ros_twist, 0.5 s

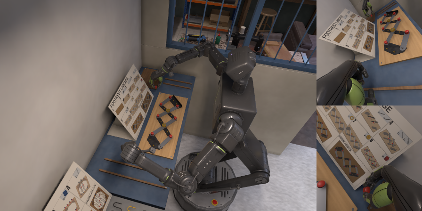R 502 -269 898, 0 0 -100, 95 30 0, 9, tips 15 34 124, 24 58 125, 6 59 125, -10 41 57, -22 41 52. L 490 339 920, -1 0 -100, -38 93 0, 18, tips 17 -24 106, 17 -70 108, 6 -43 74, -10 -40 66, -21 -39 60. Base. Camera 270 936 1950, 12 -69 -71, -98 -21 4

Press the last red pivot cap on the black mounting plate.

right_twist: {linear: {x: -0.067, y: 0.228, z: 0.001}, angular: {x: 0.00, y: 0.00, z: 0.00}}
right_gripper: {position: 0.000}
right_thumb: {thumb_x: 0.000, thumb_y: 0.000, thumb_z: 0.000}
right_index: {index_x: 0.000, index_y: 0.000, index_z: 0.000}
right_middle: {middle_x: 0.000, middle_y: 0.000, middle_z: 0.000}
right_ring: {ring_x: 0.000, ring_y: 0.000, ring_z: 0.000}
right_little: {little_x: -0.001, little_y: 0.003, little_z: -0.003}
left_twist: {linear: {x: 0.000, y: 0.000, z: 0.000}, angular: {x: 0.00, y: 0.00, z: 0.00}}
left_gripper: {position: 0.018}
left_thumb: {thumb_x: 0.000, thumb_y: 0.000, thumb_z: 0.000}
left_index: {index_x: 0.000, index_y: 0.000, index_z: 0.000}
left_middle: {middle_x: 0.000, middle_y: 0.000, middle_z: 0.000}
left_ring: {ring_x: 0.000, ring_y: 0.000, ring_z: 0.000}
left_little: {little_x: 0.000, little_y: 0.000, little_z: 0.000}
cmd_vel: {linear: {x: 0.000, y: 0.000}, angular: {z: 0.000}}
